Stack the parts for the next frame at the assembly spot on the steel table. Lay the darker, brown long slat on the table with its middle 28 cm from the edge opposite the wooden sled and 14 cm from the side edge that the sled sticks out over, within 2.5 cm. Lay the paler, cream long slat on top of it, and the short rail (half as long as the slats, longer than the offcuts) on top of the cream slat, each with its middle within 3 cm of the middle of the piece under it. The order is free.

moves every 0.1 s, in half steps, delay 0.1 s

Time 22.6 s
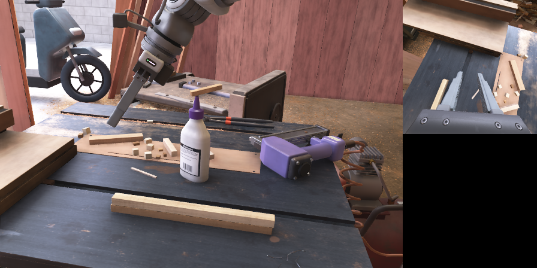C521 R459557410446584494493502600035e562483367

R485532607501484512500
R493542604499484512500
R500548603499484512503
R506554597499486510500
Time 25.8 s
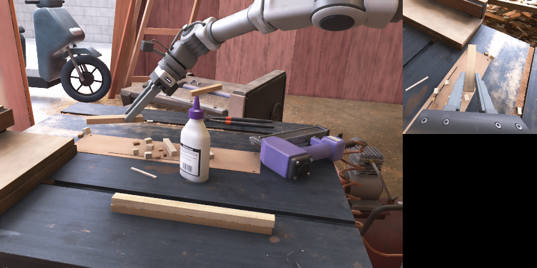C521 R456571454435574482473500596023e556500412

R508424414500512498500
R511430411500512498500
R514434405500514500500
R520444404500514500500e530446389
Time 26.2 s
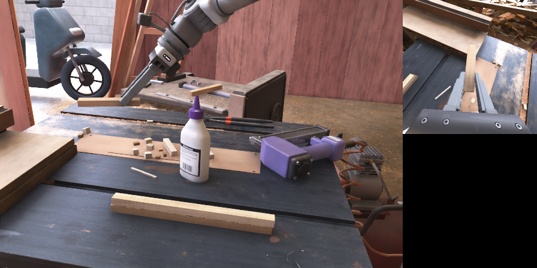C521 R457556437434574487481500598023e557485390

R526450404500514500500
R534462401500514500500
R542472400500514500500
R552492402500516498500
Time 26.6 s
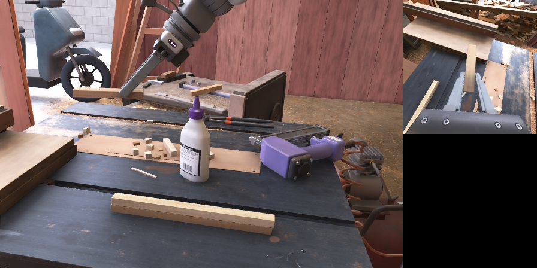C521 R463546418433574494491500600023e564474369

R558508404500516498500
R565524411500514500500e562488407
R568536422500514500500e561500413
R571550430500514500500
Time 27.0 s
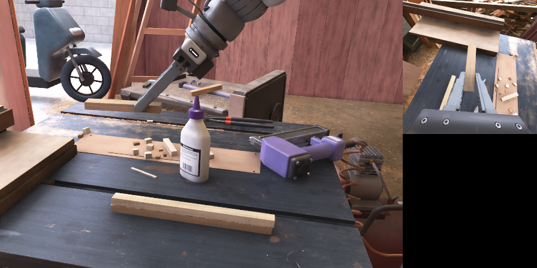C521 R475549399433574501502500600023e576468349

R572562438500514498500
R571572446502512498500
R571576450500512500500
R570576452500510500500e550552434
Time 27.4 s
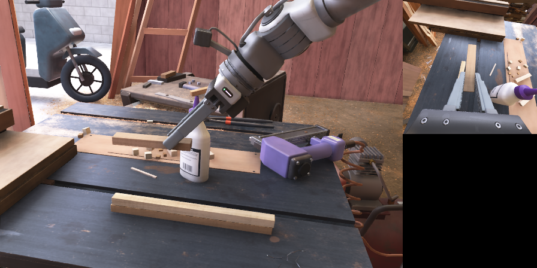C521 R489561387433574507511500599023e586471335

R570574454500510500500
R559564459
R546548469500504500500
R528530481
